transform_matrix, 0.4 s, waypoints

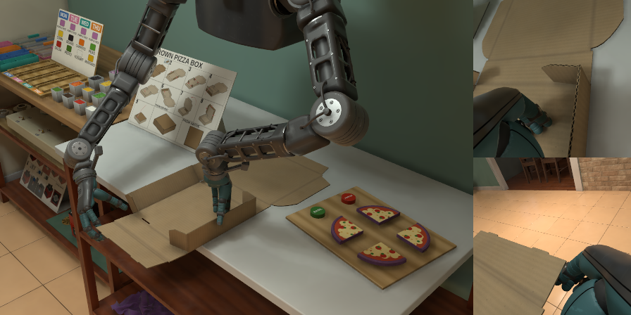R 448 -87 862, -41 62 -67, 90 37 -21, 96, tips 15 -10 123, 20 103 125, 4 104 125, -13 105 121. L 249 146 897, 27 22 -94, 74 58 35, 96, tips 16 10 124, 21 -104 125, 4 -104 125, -12 -105 121. Base. Camera 1133 1084 1793, -62 -62 -49, -71 71 0
right matrix: -0.122 0.905 -0.408 0.448 0.695 0.371 0.615 -0.087 0.708 -0.209 -0.675 0.862; gripper: 0.096; thumb: 0.015 -0.010 0.123; index: 0.020 0.103 0.125; middle: 0.004 0.104 0.125; ring: -0.013 0.105 0.121
left matrix: -0.619 0.736 0.274 0.249 0.786 0.580 0.217 0.146 0.000 0.350 -0.937 0.897; gripper: 0.096; thumb: 0.016 0.010 0.124; index: 0.021 -0.104 0.125; middle: 0.004 -0.104 0.125; ring: -0.012 -0.105 0.121
base: 0.000 0.000 0.000

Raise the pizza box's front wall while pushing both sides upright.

right matrix: -0.374 0.821 -0.430 0.451 0.662 0.562 0.496 -0.092 0.649 -0.099 -0.754 0.912; thumb: 0.015 -0.010 0.124; index: 0.021 0.105 0.125
left matrix: -0.621 0.729 0.288 0.248 0.784 0.576 0.233 0.144 0.004 0.371 -0.929 0.889; thumb: 0.012 0.006 0.125; middle: 0.001 -0.118 0.123; ring: -0.012 -0.104 0.122
